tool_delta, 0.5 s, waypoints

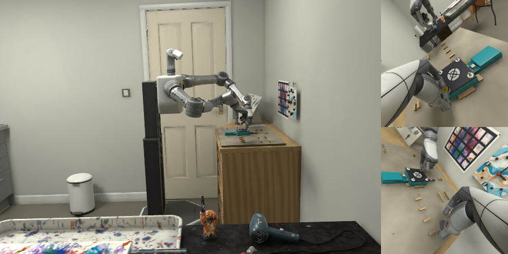R 333 413 2232, 0 100 0, 83 0 56, 6, tips 17 35 122, 18 67 124, 7 47 80, -10 44 71. L 428 496 2518, 1 100 1, 2 -1 100, 2, tips 18 -38 122, 19 -66 123, 7 -47 71, -11 -44 62. Base. Camera 1437, -1 18 98, 100 4 0

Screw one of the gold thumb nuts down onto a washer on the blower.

R500500500500500500499t500500500i500500500m500500500r500500499 L499497500501500624498t500494498i501508497m500499498r500497498 B500500500
